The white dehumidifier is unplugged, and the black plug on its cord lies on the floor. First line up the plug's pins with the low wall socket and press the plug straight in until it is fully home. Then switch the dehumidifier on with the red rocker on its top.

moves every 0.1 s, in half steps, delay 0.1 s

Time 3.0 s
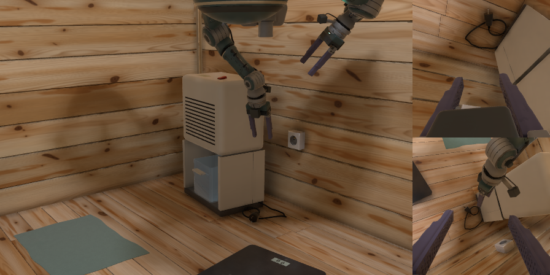C515 R582546649442578525487461591080e608495579 L550613676517593532412500547052e507516674

hold
hold
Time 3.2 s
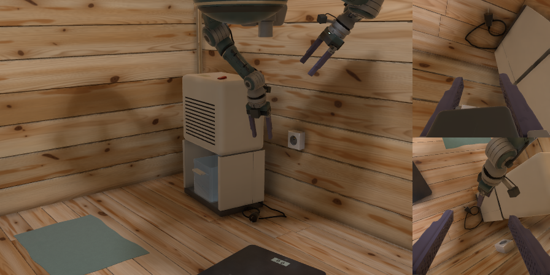C515 R582546649442578525487461591080e608495579 L550613676517593532412500547052e507516674

R500504500 L500504502
R500512500e500512500 L500512502e504510503
R500522500e500524500 L500522500e504520503
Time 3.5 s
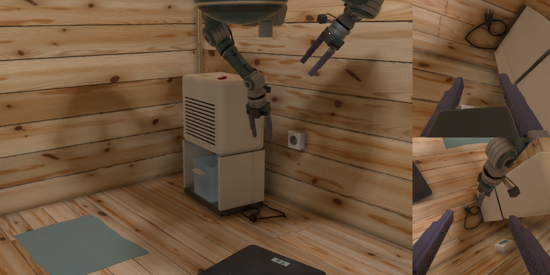C515 R582547649442578525487461591080e608495579 L550614677517593532412500547052e507517674

R500532500e500534498 L500530498e501532504
R500540500e500540500 L500540500e500540502
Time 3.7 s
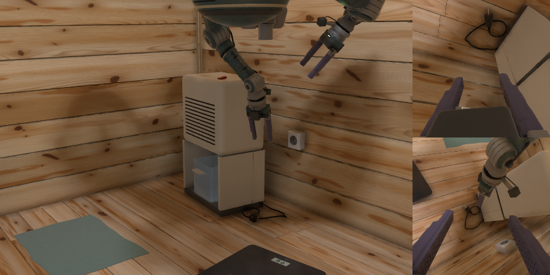C515 R582550649442578525487461591080e608498579 L550617677517593532412500547052e507519674

R500550500e500548500 L500550500e500548498
R500556500e498552500 L500558500e503554494
